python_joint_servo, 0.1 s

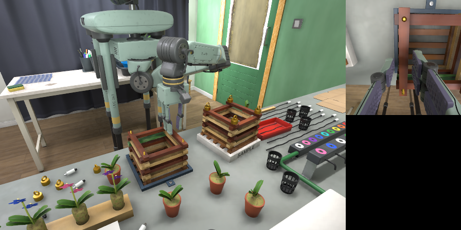R joints -58 105 68 120 65 101 -67, 602 -36 141, 0 0 -100, 1 -100 0, 28. Torso joints 580. Base. Camera 1097 -297 471, -79 41 -46, 47 88 -1
arm.servo_j([-1.010, 1.829, 1.183, 2.087, 1.143, 1.763, -1.176])
arm.gripper.move(0.028)
torso.move(0.580)
base.move(0.000, 0.000, 0.000)

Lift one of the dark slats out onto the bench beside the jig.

arm.servo_j([-1.011, 1.813, 1.214, 2.108, 1.172, 1.741, -1.182])
